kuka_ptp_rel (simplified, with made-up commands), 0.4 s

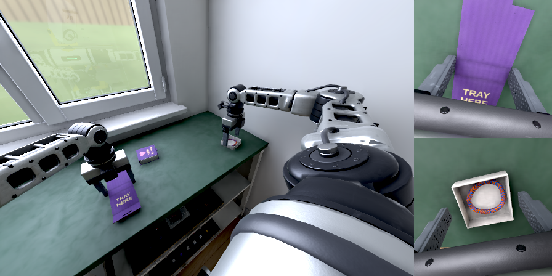R joints 57 88 -63 89 89 -84 -2, 368 -532 37, 0 0 -100, 5 -100 0, 94. L joints 85 -10 -97 47 90 -82 46, 511 -75 12, 0 0 -100, -19 -98 0, 73. Torso joints 272. Base. Camera 99 -65 421, 54 -60 -59, -74 -67 0

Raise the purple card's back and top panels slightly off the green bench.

R: PTP_REL {A1 -1.19, A2 -0.48, A3 -0.76, A4 -0.57, A5 -0.18, A6 1.88, A7 -0.13}
R: GRIP(70.7)
L: PTP_REL {A1 3.78, A2 8.76, A3 -4.51, A4 23.94, A5 -12.12, A6 10.49, A7 18.46}
L: GRIP(69.5)
SET_torso({t1 -3.9})
